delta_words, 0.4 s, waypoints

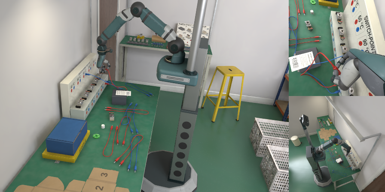R -219 799 1870, 52 79 32, -66 61 -44, 1, tips 17 34 106, 19 55 108, 6 46 62. Base. Camera 1824, 4 47 88, 100 -8 0

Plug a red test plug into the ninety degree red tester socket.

R left 9 down 3 near 10 ccw 7 tipleft 2 close 1t501509495i503486490m500500500 B500500500
